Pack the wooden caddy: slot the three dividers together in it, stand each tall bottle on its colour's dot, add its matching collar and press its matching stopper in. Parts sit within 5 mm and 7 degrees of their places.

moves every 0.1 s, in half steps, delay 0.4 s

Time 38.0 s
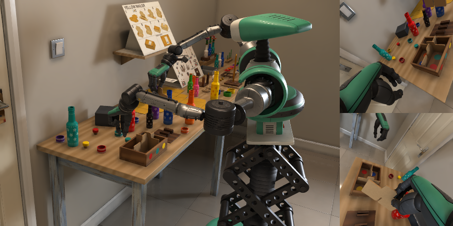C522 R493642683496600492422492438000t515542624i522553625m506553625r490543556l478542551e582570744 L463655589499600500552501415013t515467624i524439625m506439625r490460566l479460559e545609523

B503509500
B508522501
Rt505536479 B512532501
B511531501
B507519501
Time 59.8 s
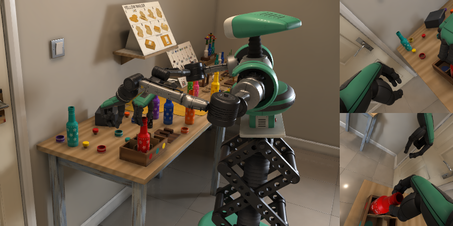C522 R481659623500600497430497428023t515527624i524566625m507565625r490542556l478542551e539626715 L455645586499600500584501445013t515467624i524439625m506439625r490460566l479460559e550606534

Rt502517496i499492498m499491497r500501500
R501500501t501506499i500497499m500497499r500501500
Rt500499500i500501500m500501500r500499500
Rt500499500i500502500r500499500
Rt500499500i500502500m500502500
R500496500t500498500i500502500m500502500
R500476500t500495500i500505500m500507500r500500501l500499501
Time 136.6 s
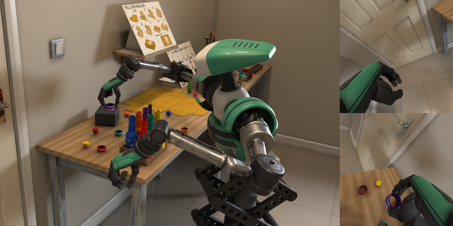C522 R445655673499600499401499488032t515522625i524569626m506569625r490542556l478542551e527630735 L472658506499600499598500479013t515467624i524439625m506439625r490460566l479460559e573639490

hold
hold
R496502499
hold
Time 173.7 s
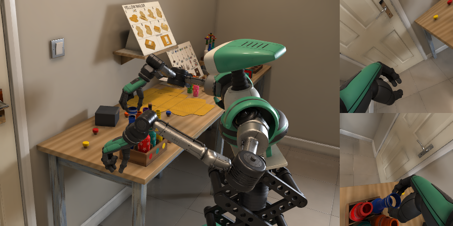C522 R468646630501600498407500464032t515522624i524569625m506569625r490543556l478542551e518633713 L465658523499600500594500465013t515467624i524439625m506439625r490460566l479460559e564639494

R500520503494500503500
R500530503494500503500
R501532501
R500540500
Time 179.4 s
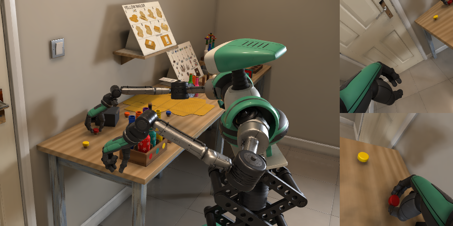C522 R416699689499600498404498473026t515524624i524565625m506564625r490540566l479539560e522650714 L465658523499600500594500465013t515467624i524439625m506439625r490460566l479460559e564639494

R510462496r500500497l501500497
R523430486r500500497l500500497
R543404472500498500500r500500497
R561390454499496499500t502513497i498492497r500500497l500500498
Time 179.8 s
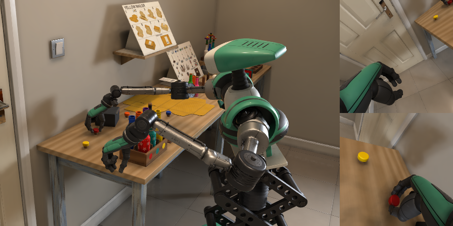C522 R417698689499600498404498473023t515526625i524564626m506565625r490540564l479539557e522650715 L465658523499600500594500465013t515467624i524439625m506439625r490460566l479460559e564639494

R573390440499492499500t502514496i498491497m500495498r500500497l500501498e521464536
R580396430500490497500t502516496i498490497m500494498l500501498
R584406423500488497500r500501498l500501498
R587414415500486497500
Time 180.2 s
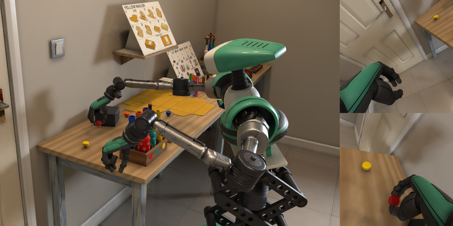C522 R424681684498600498404498472023t515526625i524564626m506565625r490540560l479539555e526646721 L465658523499600500594500465013t515467624i524439625m506439625r490460566l479460559e564639494

R590422409500484500500r499501499l500501499
R592430402500482500500
R593438398499482499500r499501499l500501499
R595448394500484497500e478476480
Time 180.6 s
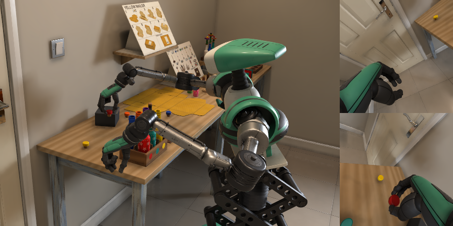C522 R441662669499600498407498464023t515526625i524564626m507565625r491540558l479540552e529640726 L465658523499600500594500465013t515467624i524439625m506439625r490460566l479460559e564639494

R596454392500488497500
R596462392499490499500t503516496r500502499
R592470397499492499500
R579486409
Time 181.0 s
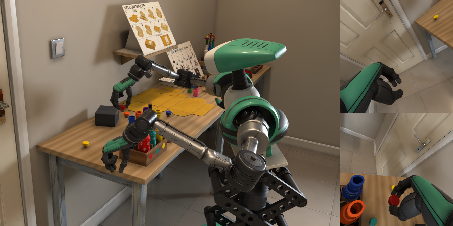C522 R459650649499600498411498454023t515526625i524564626m507565625r490541557l478541551e526636724 L465658523499600500594500465013t515467624i524439625m506439625r490460566l479460559e564639494

R559502432500496500500
R535508458
R516506482
hold
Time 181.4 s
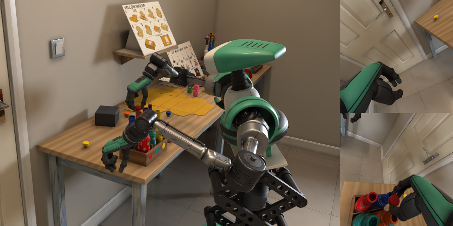C522 R477644629500600498414499449023t515526625i524564626m507564625r490543556l478542551e520633716 L465658523499600500594500465013t515467624i524439625m506439625r490460566l479460559e564639494

hold
hold
R499508501499500499500
R499516501497500497500
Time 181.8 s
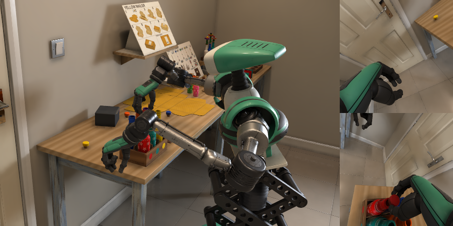C522 R482645623500600498414499448023t515526625i524564626m507564625r490543556l478542551e518633713 L465658523499600500594500465013t515467624i524439625m506439625r490460566l479460559e564639494

R500522503
R501522501
R500522500e506504509
R500520500
hold
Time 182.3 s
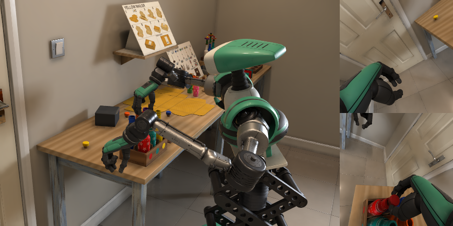C522 R482648623501600497414499448023t515526625i524564626m507564625r490543556l478542551e518635713 L465658523499600500594500465013t515467624i524439625m506439625r490460566l479460559e564639494

hold
R500504500
hold
hold
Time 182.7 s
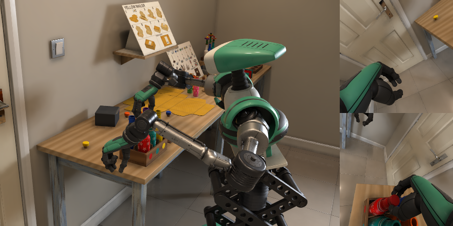C522 R482651623501600497414499448023t515526625i524564626m507564625r490543556l478542551e519635715 L465658523499600500594500465013t515467624i524439625m506439625r490460566l479460559e564639494

R500502500t501508498i499495499m500497499
Rt500499500i500499500m500499500
R500500500i500501500m500501500
Rt500499500i500502500m500502500
Rt500499500i500503500m500503500
R500496500t500498500i500503500m500503500
R500476503t500492500i500510500m500508500r500498503l500500502
R497454508t500492500i500511499m500510500r500497504l500499503
R488444525500498500500t500494500i500508499r500499505l501498506
R477450545500496500500r500499503
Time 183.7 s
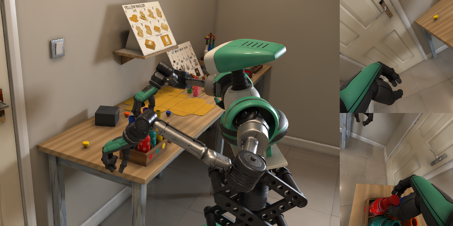C522 R482651623501600497414499448029t515523625i524567626m507567625r490543556l478542551e519635714 L465658523499600500594500465013t515467624i524439625m506439625r490460566l479460559e564639494

R462474576500490500500r500500502l500500503
R453506596500486500500r500500502l500500502
R449542605500478500500r500500502l500500502
R449566603501472501500t500501500r500500502l501499502
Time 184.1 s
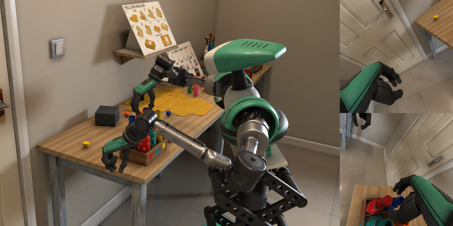C522 R479642628501600497415499447046t515516625i524577625m507577625r490541561l479540556e520632716 L465658523499600500594500465013t515467624i524439625m506439625r490460566l479460559e564639494

R455586591501468501500r500500502
R461600580501468501500r500500502e549532539
R468612567500470500500r500500502e541530527
R472620555500474500500e532532519
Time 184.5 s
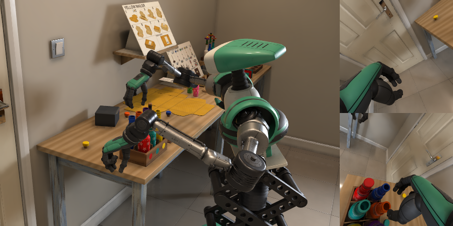C522 R470648648500600497423498436046t515516625i524577625m507577625r490540563l478539559e530638727 L465658523499600500594500465013t515467624i524439625m506439625r490460566l479460559e564639494

R480620539501480501500
R487616527501486501500
R494592514
R500568506500496500500
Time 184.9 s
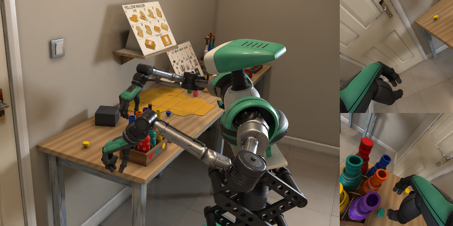C522 R462669662500600498438498422046t515516625i524577625m507577625r490540566l479539559e538644733 L465658523499600500594500465013t515467624i524439625m506439625r490460566l479460559e564639494

R501534501
R500512500
hold
hold
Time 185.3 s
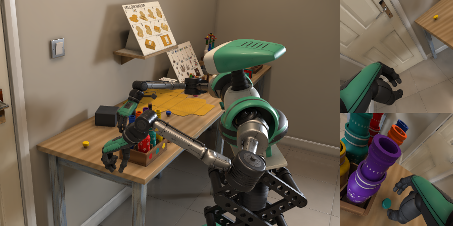C522 R460689666500600498443498418046t515516625i524577625m507577625r490540566l479539559e541650734 L465658523499600500594500465013t515467624i524439625m506439625r490460566l479460559e564639494

R501498499
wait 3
R500498500
hold
hold
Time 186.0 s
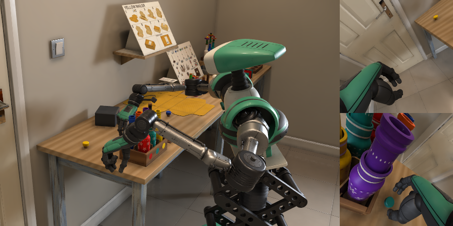C522 R460691666500600498443498418046t515516625i524577625m507577625r490540566l479539559e541651734 L465658523499600500594500465013t515467624i524439625m506439625r490460566l479460559e564639494

hold
R501508499t500505500i500495500m500495500
R503520500499500501500
R503530500t500506500i500495500m500495500
R501532501t500505500i500495500m500495500
R500526500t500505500i500496500m500495500
R500516500t500505500i500495500m500495500
R500508500t500505500i500495500m500495500
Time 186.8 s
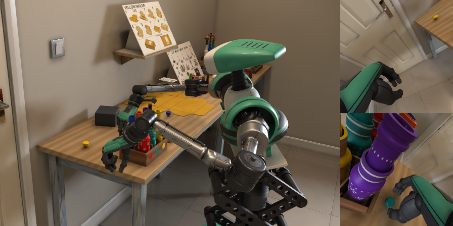C522 R460693666499600498443498418038t515520625i524573625m507573625r490540566l479539559e542652734 L465658523499600500594500465013t515467624i524439625m506439625r490460566l479460559e564639494

Rt500506499m500495500
Rt500500499i500495500m499500500
Rt500504499i499499500m500499499
Rt500509498i499497499m500496498r500500499l500500499
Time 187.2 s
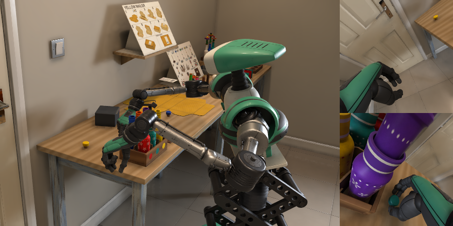C522 R460698666499600498443498418027t515526625i524568625m507568625r490540566l479539559e542653734 L465658523499600500594500465013t515467624i524439625m506439625r490460566l479460559e564639494

Rt501515497i499496499m500493498r500500497l500500497
Rt501512498m500495499l501500497
Rr500500497
R500496500t501511497i499495498m500494498r500500497l501501497
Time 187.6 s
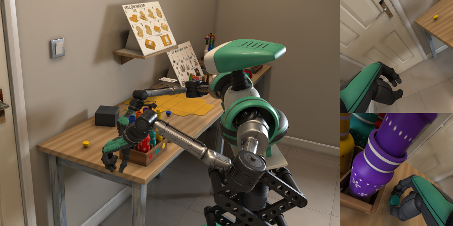C522 R460698666499600498443498418025t515526624i524565626m506567625r490540566l479539559e542653733 L465658523499600500594500465013t515467624i524439625m506439625r490460566l479460559e564639494

R500474500
R500446500r500500497
R501410499500504500500r500501497l500500498
R504384496500508500500t501512497m499493498l500500498e490460504
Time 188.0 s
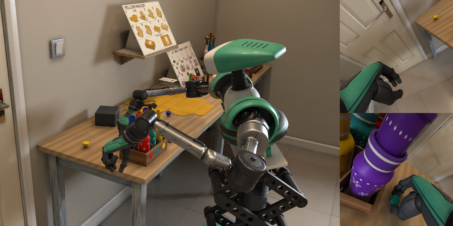C522 R460698666499600498443498418023t515528625i524565626m507567626r490540562l479539556e542653734 L465658523499600500594500465013t515467624i524439625m506439625r490460566l479460559e564639494

R510366490500518500500r500501497
R517362483501528499500i499494499l500501499
R527366471501542499500t501513497r500501498l500501499
R539374457500550500500t501514496i499493498m500492497
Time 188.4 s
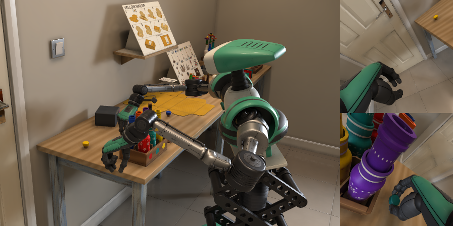C522 R461685666499600498442498419023t515528624i524565625m507567625r490541559l479540553e541648734 L465658523499600500594500465013t515467624i524439625m506439625r490460566l479460559e564639494

R557392439500554500500r499501499l500501499
R573414423499550499500r499501499e458458468
R583448413499540499500e455464463
R585478412500528500500e454474458
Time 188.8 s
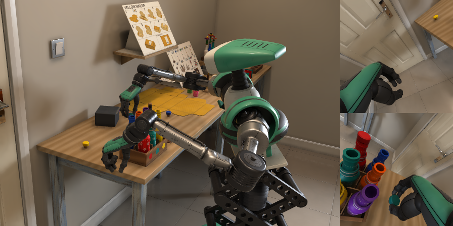C522 R465658661499600498426498433023t515528624i524565625m506566625r490542557l479541552e537640733 L465658523499600499594500465013t515467624i524439625m506439625r490460566l479460559e564639494

R570502429501516499500e461488463
R550508448499508499500
R526506475
R510504490
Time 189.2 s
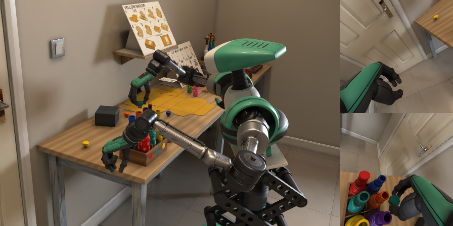C522 R480644646499600498409498459023t515528624i524565625m506566625r490543556l478542551e529633727 L465658523499600499594500465013t515467624i524439625m506439625r490460566l479460559e564639494

hold
hold
hold
hold
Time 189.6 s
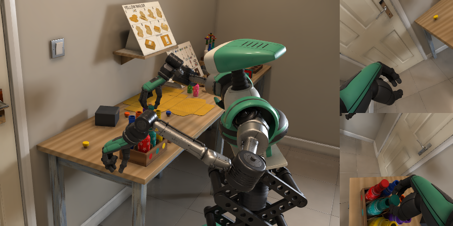C522 R489645636500600497407499464023t515528624i524565625m506566625r490543556l478542551e525632723 L465658523499600500594500465013t515467624i524439625m506439625r490460566l479460559e564639494

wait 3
R499508501501500499500
R499518501
R499522499
R500522500
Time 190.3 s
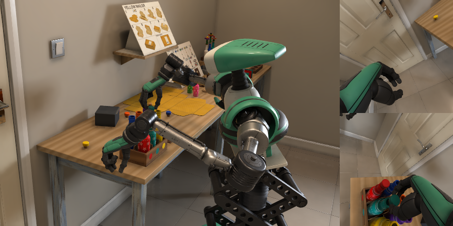C522 R489645636500600497407499464023t515528624i524565625m506566625r490543556l478542551e525633723 L465658523499600500594500465013t515467624i524439625m506439625r490460566l479460559e564639494

R500520500
R500520500
R500512500
hold
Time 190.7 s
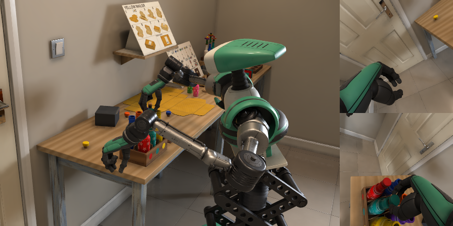C522 R488649636501600498407500464023t515528624i524565625m506566625r490543556l478542551e526634723 L465658523499600500594500465013t515467624i524439625m506439625r490460566l479460559e564639494

hold
Rt500515497i499494499
hold
Rt500507498i500497499m500496499
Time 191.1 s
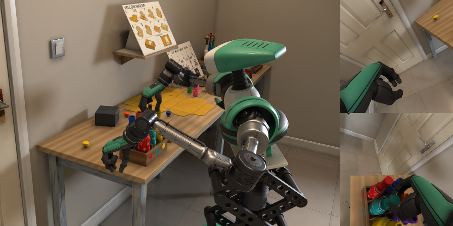C522 R488651636500600498407500464022t515528624i524565625m506566625r490543556l478542551e526635724 L465658523499600500594500465013t515467624i524439625m506439625r490460566l479460559e564639494

Rt500500499i500500499m500499500
R500502500t500499500i500501500m500501500
Rt500499500i500502500m500502500
Rt500499500i500503500m500503500
Rt500498500i500503500m500503500
R500490503t500492500i500509500m500508500r500500503l500499503
R497474511t500491500i500509501m500508500r500499504
R490468535500502500500t500493500r500498507l501498506
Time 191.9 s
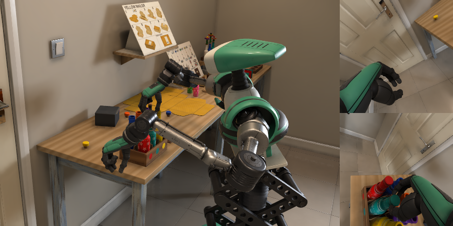C522 R488651636501600498407500464027t515525625i524566625m506567625r490543556l478542551e526636724 L465658523499600500594500465013t515467624i524439625m506439625r490460566l479460559e564639494

R478476566501504501500t500497500m500503500
R468494599500506500500i500501500r500500504l500500503
R462506621500508500500r500500502l500500502e583502568
R459518632500512500500r500500502e591502565
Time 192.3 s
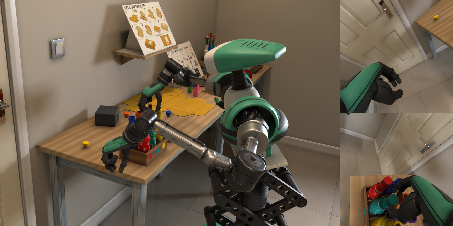C522 R488648638501600498407500464042t515518624i524575625m506575625r490542559l478541553e527634725 L465658523499600500594500465013t515467624i524439625m506439625r490460566l479460559e564639494

R456524635500516500500l501499502e587500552
R456530632500522500500r500500502e581496541
R456534632500526500500r500499501
R459538632500528500500
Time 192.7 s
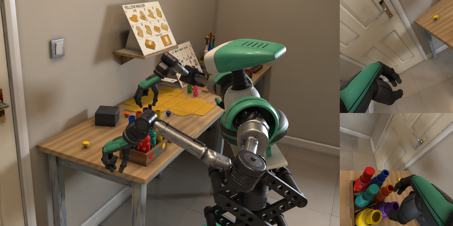C522 R481648658500600498405499468046t515516625i524577626m506577625r490541564l478540558e542635737 L465658523499600500594500465013t515467624i524439625m506439625r490460566l479460559e564639494

R459542632501530501500
R457544628501532501500
R459546627501532501500
R459548627501530501500
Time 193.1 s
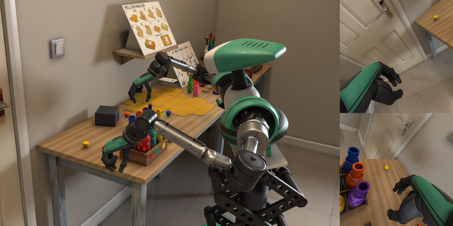C522 R472654685500600498401500483046t515516625i524577626m506577625r490540566l479539559e557634744 L465658523499600500594501465013t515467624i524439625m506439625r490460566l479460559e564639494

R459552627501528501500
R459560624500522500500
R460566620500518500500
R460570611501514501500
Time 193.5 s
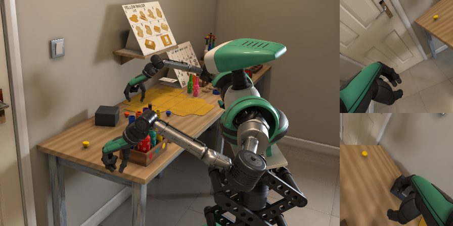C522 R463663711499600498400499505046t515516625i524577626m506577625r490540566l479539559e564634746 L465658523499600500594500465013t515467624i524439625m506439625r490460566l479460559e564639494

R463576600501510501500
R472576577501506501500
R484568546501504501500
R491546520e492506497
